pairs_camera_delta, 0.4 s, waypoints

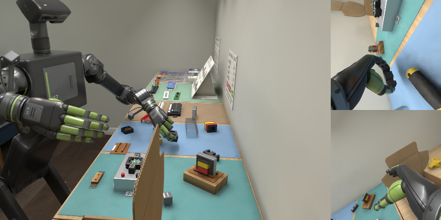R -173 18 605, 71 20 68, 67 14 -73, 96, tips 15 -12 123, 21 106 124, 4 106 125, -13 107 122, -28 104 102. L 26 109 1160, 70 64 30, -8 -34 94, 59, tips 16 -8 125, 24 -83 125, 6 -83 125, -10 -40 60, -21 -39 54. Base. Camera 551, 0 -94 -33

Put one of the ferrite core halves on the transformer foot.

R: position x=+0 y=+0 z=+0 | L: position x=-69 y=-29 z=-15 rotation rx=+0.3 ry=-6.3 rz=+26.6 grip=-15 thumb thumb_x=+1 thumb_y=-30 thumb_z=-5 index index_x=-1 index_y=+16 index_z=-2 middle middle_x=+0 middle_y=+15 middle_z=-3 ring ring_x=+0 ring_y=-1 ring_z=-3 little little_x=+0 little_y=-1 little_z=-2 | base forward=+0 left=+0 turn_left=+0.0
